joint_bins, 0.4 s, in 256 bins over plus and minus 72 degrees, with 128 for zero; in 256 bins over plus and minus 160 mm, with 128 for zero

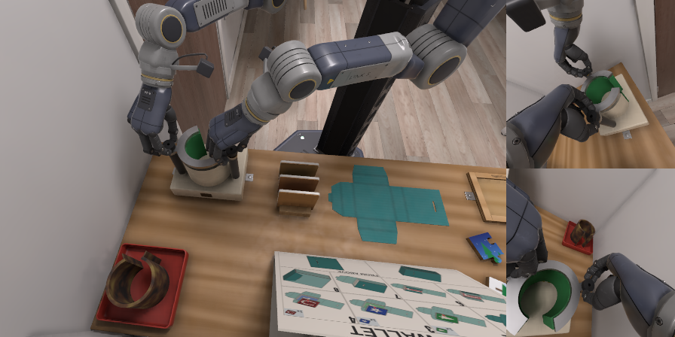R joints -2 31 -3 64 13 -59 -19, 614 -125 170, -1 1 -100, 93 36 0, 20, tips 14 30 124, 24 64 125, 6 65 125, -9 40 62, -21 39 56. L joints -19 22 -3 76 12 -63 -19, 520 -13 169, 0 1 -100, -78 63 1, 20, tips 16 -31 123, 21 -66 125, 4 -65 125, -12 -62 122, -28 -64 109. Torso joints 743. Base. Camera 706 260 640, -34 -37 -86, -72 70 -2

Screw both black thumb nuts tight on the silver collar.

88 133 165 123 52 120 225 17 128 118 130 128 132 129 128 133 129 127 128 125 128 129 126 142 152 122 94 171 99 42 13 126 140 135 129 122 131 128 125 130 128 129 128 128 129 128 128 128 128 128
